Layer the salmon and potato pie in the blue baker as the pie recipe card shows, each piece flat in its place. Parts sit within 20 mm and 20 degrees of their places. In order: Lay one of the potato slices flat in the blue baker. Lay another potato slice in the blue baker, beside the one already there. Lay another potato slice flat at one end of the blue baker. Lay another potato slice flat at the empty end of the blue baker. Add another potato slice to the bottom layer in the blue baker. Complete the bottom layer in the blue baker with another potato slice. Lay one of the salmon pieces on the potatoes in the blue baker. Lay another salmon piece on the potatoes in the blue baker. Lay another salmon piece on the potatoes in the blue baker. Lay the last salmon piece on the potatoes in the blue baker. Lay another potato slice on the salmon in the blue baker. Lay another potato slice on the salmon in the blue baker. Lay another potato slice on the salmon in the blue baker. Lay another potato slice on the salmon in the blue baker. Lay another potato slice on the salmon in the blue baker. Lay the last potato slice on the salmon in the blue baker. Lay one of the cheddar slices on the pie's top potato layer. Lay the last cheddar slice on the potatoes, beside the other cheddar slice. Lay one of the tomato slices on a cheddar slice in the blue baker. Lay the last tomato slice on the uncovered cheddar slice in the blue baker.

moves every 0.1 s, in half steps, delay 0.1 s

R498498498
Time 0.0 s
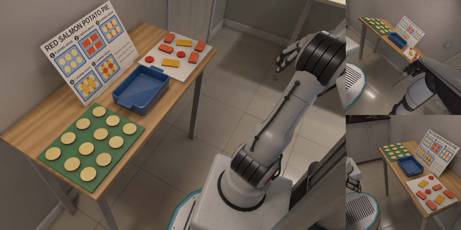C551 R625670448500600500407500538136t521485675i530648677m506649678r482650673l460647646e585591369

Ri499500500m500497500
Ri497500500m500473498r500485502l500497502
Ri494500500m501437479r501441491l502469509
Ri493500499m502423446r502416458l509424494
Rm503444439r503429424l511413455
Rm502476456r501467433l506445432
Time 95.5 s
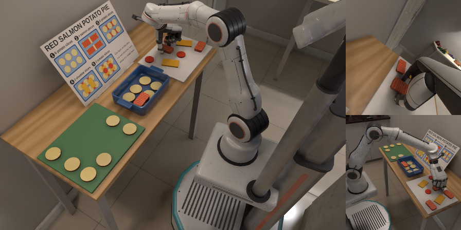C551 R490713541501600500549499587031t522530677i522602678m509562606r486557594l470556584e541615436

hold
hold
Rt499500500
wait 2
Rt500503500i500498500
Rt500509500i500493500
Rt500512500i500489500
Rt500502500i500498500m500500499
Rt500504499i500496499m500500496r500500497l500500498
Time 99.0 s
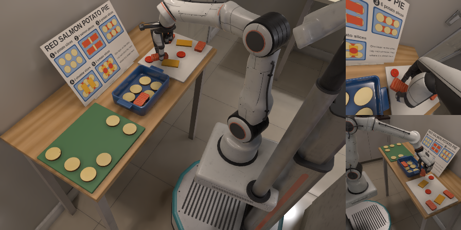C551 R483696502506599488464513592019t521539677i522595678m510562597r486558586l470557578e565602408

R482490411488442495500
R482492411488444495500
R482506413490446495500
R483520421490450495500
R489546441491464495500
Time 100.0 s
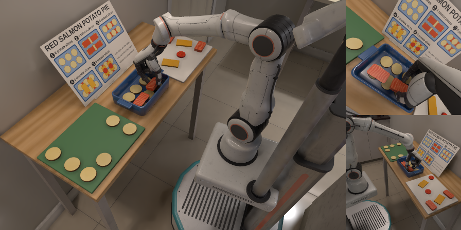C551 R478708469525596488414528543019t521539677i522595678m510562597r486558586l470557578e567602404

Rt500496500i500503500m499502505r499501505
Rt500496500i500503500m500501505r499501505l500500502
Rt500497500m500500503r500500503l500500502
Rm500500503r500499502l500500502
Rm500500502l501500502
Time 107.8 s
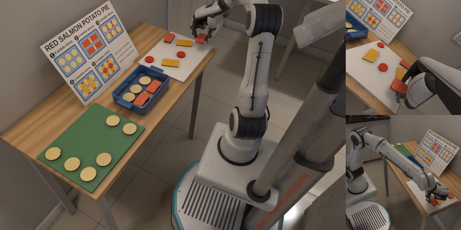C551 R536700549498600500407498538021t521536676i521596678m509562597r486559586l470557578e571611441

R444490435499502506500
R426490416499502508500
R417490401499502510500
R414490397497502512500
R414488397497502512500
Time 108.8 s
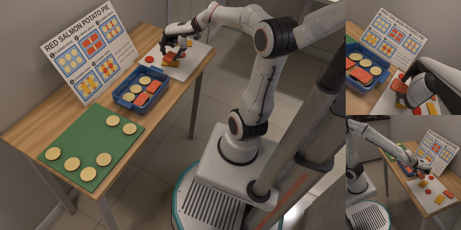C551 R494696501481598497411484542021t521537676i521596678m509562597r486559586l470557578e570602405

R415490401497502512500
R415490401497502512500
R415490399497502514500
R417492401497502514500
R419502405497502512500
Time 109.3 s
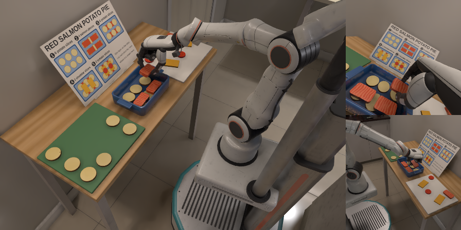C551 R470694473471596496414476544021t521537676i521596678m509562597r486559586l470557578e578602392

R426516414497502512500
R446532439
R471546464499500506500
R482550480
R491550489
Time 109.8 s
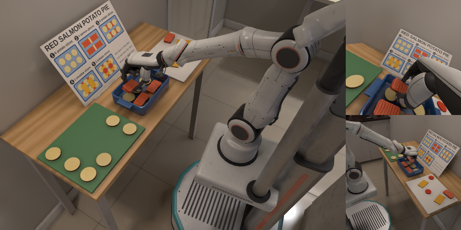C551 R455702456465594495416471546021t521537676i521596678m509562597r486559586l470557578e580602394

R498540498500502502500
R502522502t500502500i500499500m500500502r500499502l501499501
R502504502500500502500t500499500i500501500m500499505r500498504l501498504
Rt500497500i500502500m500498506r500499507l501498504
Ri500502500m500499505l500499503
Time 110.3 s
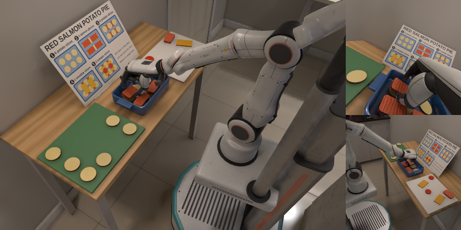C551 R454709455464593495417470546022t521536676i521598678m509561600r486557589l470555581e576602397

Rm500500503r500500503l500500502
Rm499501502l500500502
Rt501498501m499501502
hold
R502500500
Rm500501501
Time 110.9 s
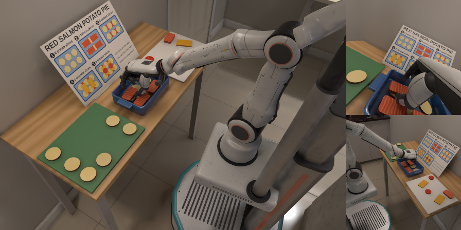C551 R454709455464593495417470546025t522533677i522600678m509561604r486557594l470555584e576602397

hold
hold
R502480502
R500458504
R503442512t499500500
R508442521500498498500t500501500
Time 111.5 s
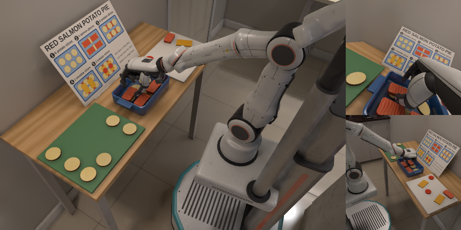C551 R454704455464593495417470546026t522533677i522600678m509562605r486557594l470555584e578602395

R511442531t500498500i500502500
R521454560501498494500t500497500i500503500
R532470593501498490500
R540490615501496488500
R543510619501496488500
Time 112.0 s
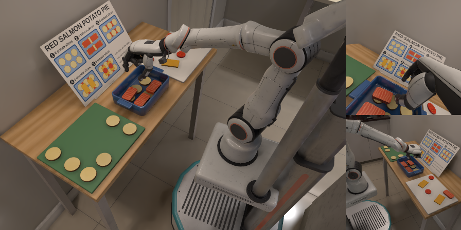C551 R459692469468595496415473545030t521531677i522602678m509562605r486557594l470555584e578602394

R543518619503496490500
R541520617503496490500
R540520615503496488500
R543520619503498488500
R543518617505498490500
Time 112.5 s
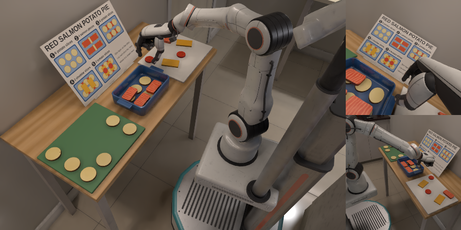C551 R471696501478597495410482540031t521530677i522603678m509562606r486557594l470555584e565603412

R540518613505498490500
R540518615505498490500
R541520617505498490500
R540518613505498490500
R540518615505498490500
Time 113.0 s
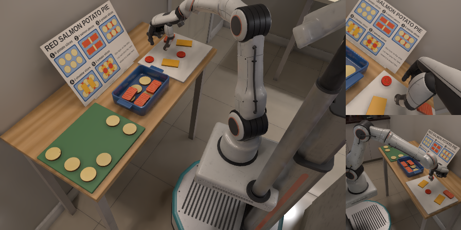C551 R482702533488599497408490537031t521530677i522603678m509562606r486557594l470555584e558610436

R540516609505498490500
R537516603505498490500
R529512580505498491500
R519508557
R508502525
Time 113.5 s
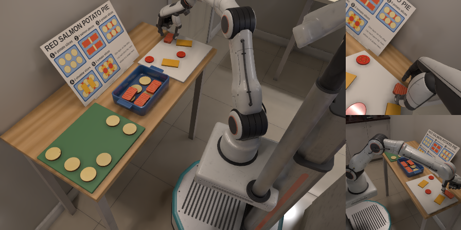C551 R493707561498600499406499535031t521530677i522603678m509562606r486557594l470555584e555625458

R503498506
hold
hold
hold
hold
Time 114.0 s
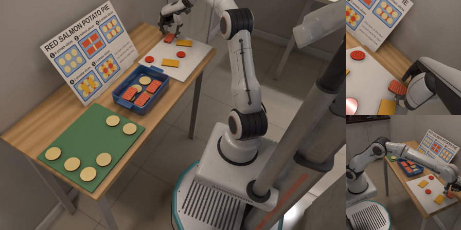C551 R494707565498600500406498535031t521530677i522603678m509562606r486557594l470555584e555627460

R500496496
R500494496
R500494496
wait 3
R502500498
R500504498
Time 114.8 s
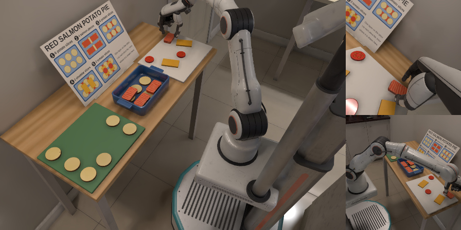C551 R494707565498600500406498535031t521530677i522603678m509562606r486557594l470555584e555627460

R500506498
R500508498
R502508500
R502508500
R500506498
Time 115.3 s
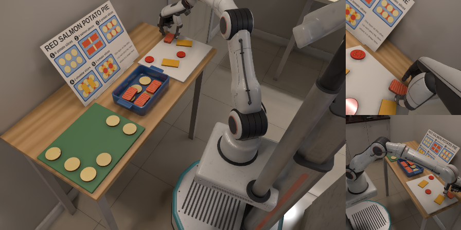C551 R494709565498600500406498535031t521530677i522603678m509562606r486557594l470555584e555627461

R500508498
R500508498
R502508498
R502508496
R502508496
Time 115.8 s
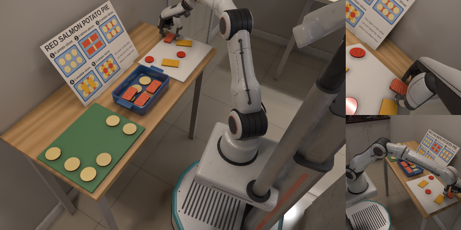C551 R494712566498600500406498535031t521530677i522603678m509562606r486557594l470555584e555628461

R500498498
hold
hold
R502496496
hold
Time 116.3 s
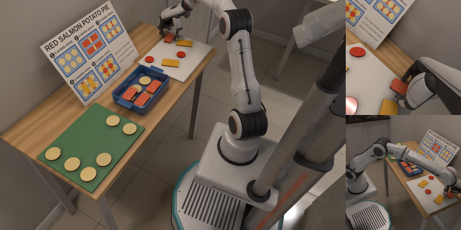C551 R494713566498600500406498535031t521530677i522603678m509562606r486557594l470555584e555628461

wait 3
Rt500505500i500497500
Rt500510500i500492500
Rt500507500i500488500
Rt500505500i500494500
Rt500505499i500494499
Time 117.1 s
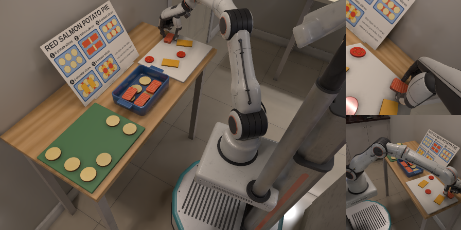C551 R494712565498600500406498535021t521537677i522597678m509562605r486557594l470555584e555628461

Rt500504499
Rt500505499i500494499m500500497r499500497l500501498
R500490498t500505499i500494499m500499495r500500496l501501497
R500478498r500500496l501501496
R500460498m500500496r500501496l501501497
R502446498m500501497l500501497
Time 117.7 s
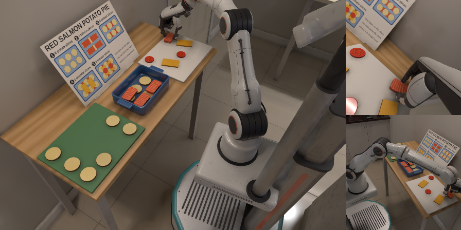C551 R494711565498600500406498535019t521537677i522594678m509561601r486557590l470556581e555627461

R502444498m500501497r499501497
R502454498
R500474498500500498500
Rm500500499
hold
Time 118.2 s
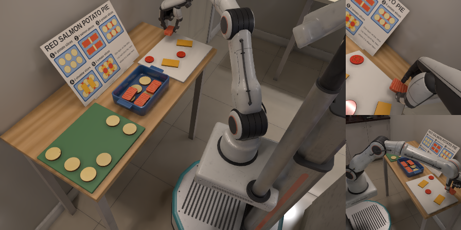C551 R494699566499600501406499535019t521537677i521594678m509562598r486558586l469557578e556626459

hold
hold
R496494476500502502500
R488492451501502506500
R475488418503502508500
